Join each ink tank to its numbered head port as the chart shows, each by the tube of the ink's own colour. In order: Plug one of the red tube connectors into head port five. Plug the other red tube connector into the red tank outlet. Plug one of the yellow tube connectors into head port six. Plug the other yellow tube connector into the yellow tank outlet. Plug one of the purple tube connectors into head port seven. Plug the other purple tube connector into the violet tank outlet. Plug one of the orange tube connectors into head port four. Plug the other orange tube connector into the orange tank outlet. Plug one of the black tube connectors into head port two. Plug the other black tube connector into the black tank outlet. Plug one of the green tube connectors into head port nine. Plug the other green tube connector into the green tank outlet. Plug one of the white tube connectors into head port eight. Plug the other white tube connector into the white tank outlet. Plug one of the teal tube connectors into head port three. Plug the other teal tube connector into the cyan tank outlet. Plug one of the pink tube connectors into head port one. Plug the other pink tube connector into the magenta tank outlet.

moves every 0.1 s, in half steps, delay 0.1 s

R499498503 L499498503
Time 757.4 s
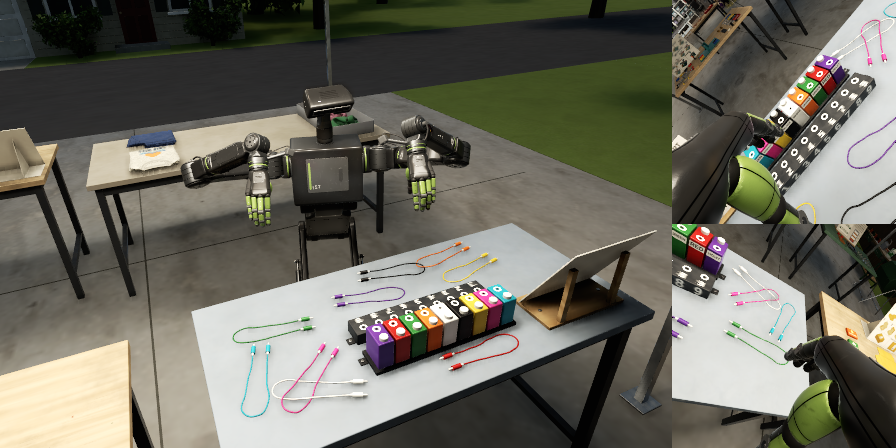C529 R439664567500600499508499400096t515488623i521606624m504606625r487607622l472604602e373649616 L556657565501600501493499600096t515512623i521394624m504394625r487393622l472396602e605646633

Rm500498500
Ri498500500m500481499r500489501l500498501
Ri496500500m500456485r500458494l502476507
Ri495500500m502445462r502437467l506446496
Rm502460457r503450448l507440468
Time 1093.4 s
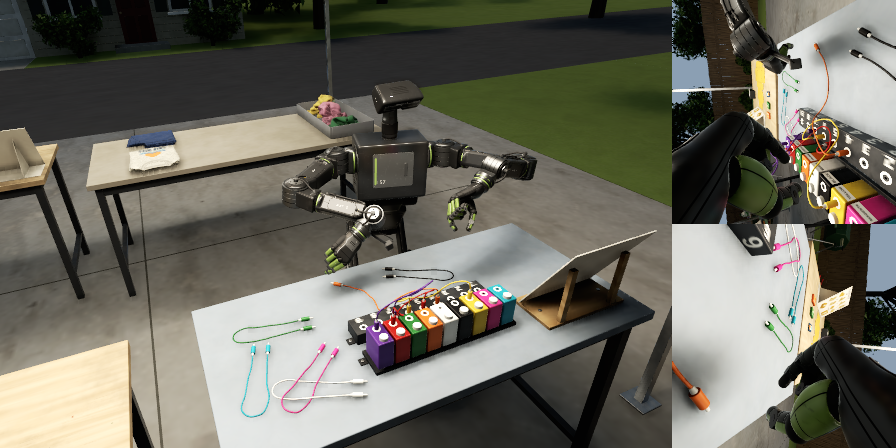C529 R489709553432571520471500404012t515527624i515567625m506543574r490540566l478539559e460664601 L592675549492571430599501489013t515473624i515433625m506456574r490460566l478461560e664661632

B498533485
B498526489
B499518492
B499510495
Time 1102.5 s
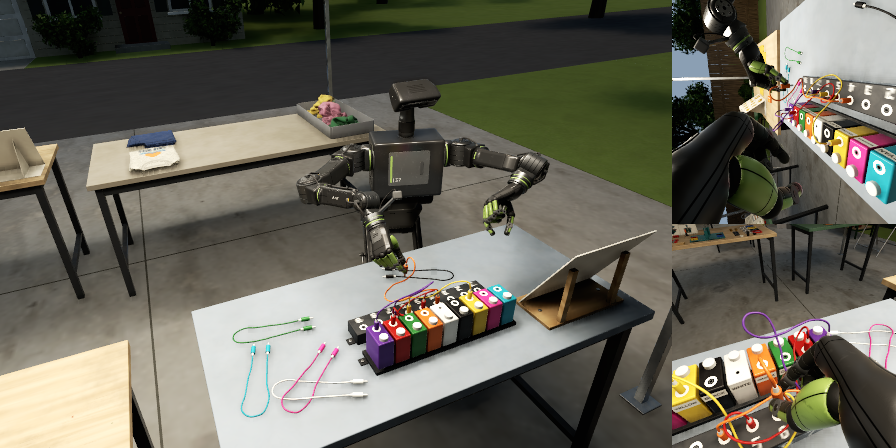C529 R542685517560578483472500404001t515537625i515560626m507545564r490543557l479541552e473664608 L611667527495571430600500492013t515473624i515433625m506456574r490460566l478461560e668657620

R522520451499508496500
R524520446499508496500t501509497i502490497
R526520445498510494500
R524520446496510495500t501511496i502488496
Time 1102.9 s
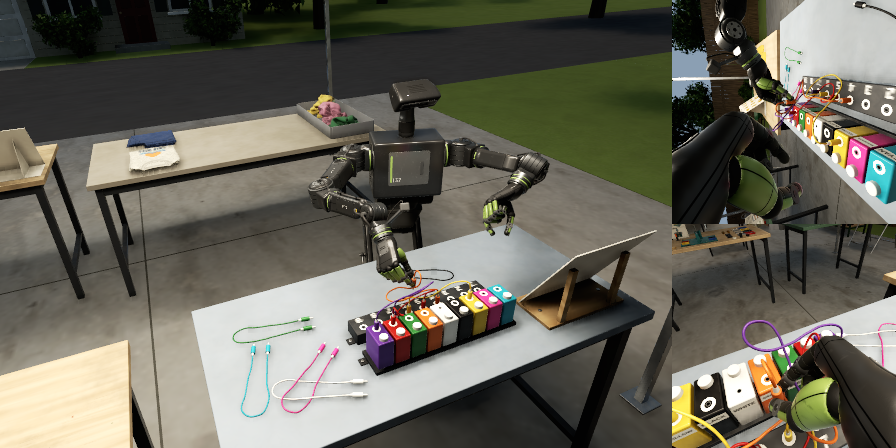C529 R547690505561576479467501405000t515537625i516560626m507545564r490543557l479541552e484666604 L611667527495571430600500492013t515473624i515433625m506456574r490460566l478461560e668657620

R521520449497508497500t501513496i502487496m500500499r500500499
R518520457497508497500t501514495i502485495l500501499
R513518467t501516495i502484494
R507514480t502517494i503482493
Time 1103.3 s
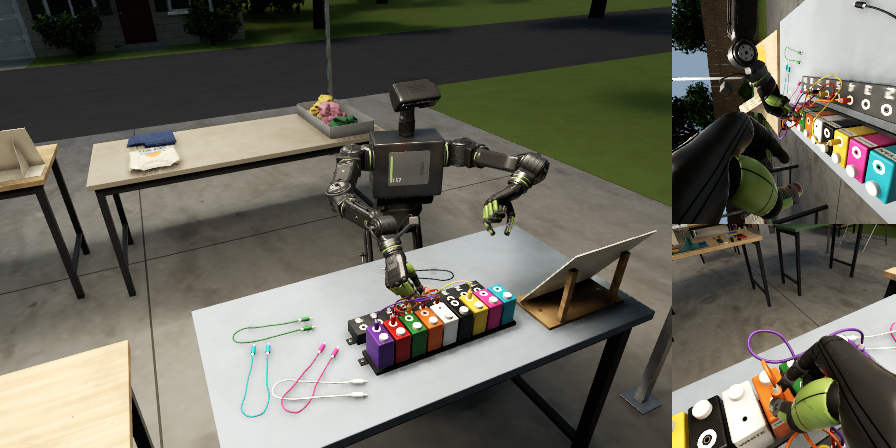C529 R552695494562574475462500407000t515537624i516559626m507545563r490543556l478542551e499668600 L611667527495571430600500492013t515473624i515433625m506456574r490460566l478461560e668657620

R503506492t502515495i503485495
Rt501513496i502487496
Rt501508497i501491497
hold
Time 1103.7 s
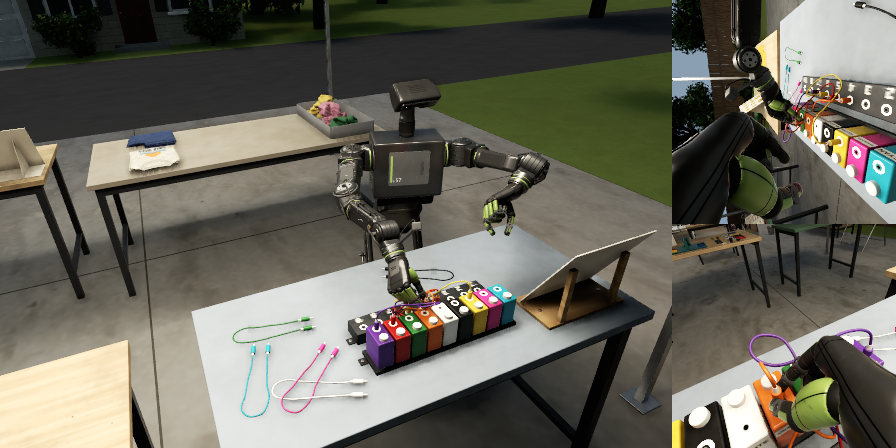C529 R552697492562574474462500408000t515537625i516559626m507545563r490543556l478542551e505669599 L611667527495571430600500492013t515473624i515433625m506456574r490460566l478461560e668657620

Rm500500501r500500501l500499501
hold
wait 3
R498500507
R497504508
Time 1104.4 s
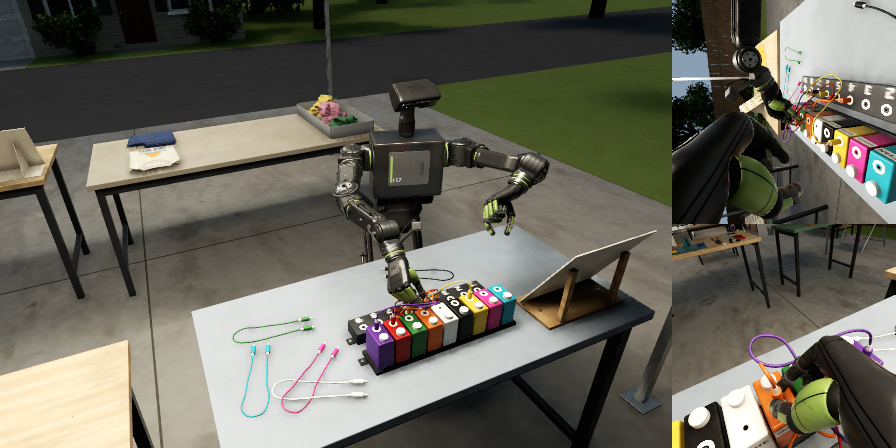C529 R552697492562574474462500408001t515536624i516559626m507545564r490543557l478541552e505669599 L611667527495571430600500492013t515473624i515433625m506456574r490460566l478461560e668657620

R496506506
R497506503
R500506504
R500508504
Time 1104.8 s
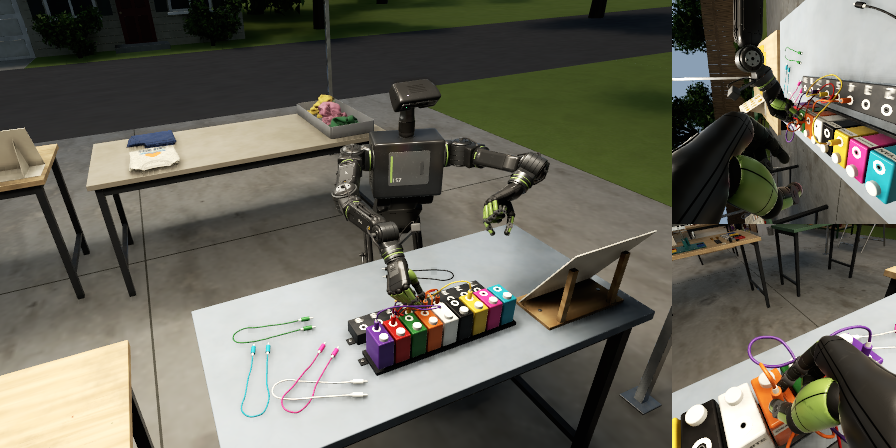C529 R552699492562574474462500408001t515536624i516559626m507545564r490543557l478541552e504670599 L611667527495571430600500492013t515473624i515433625m506456574r490460566l478461560e668657620

hold
hold
Rt501511497i501490497
R500500504t501510497
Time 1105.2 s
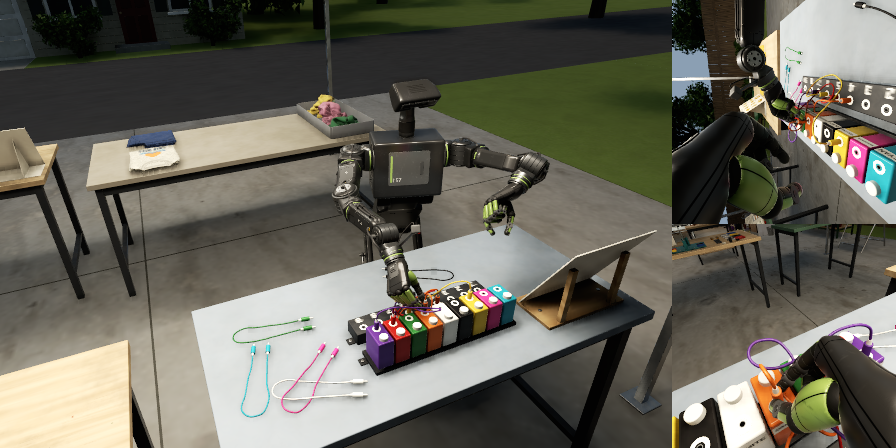C529 R552699492562574474462499408001t515536624i516559626m507545564r490543557l478541552e504670599 L611667527495571430600500492013t515473624i515433625m506456574r490460566l478461560e668657620

R500502504t502514496i502487496
R500506504t502521493i503480492l501500500
R499510503t503529488i505472487
R499512503t504531485i506469484r500500499
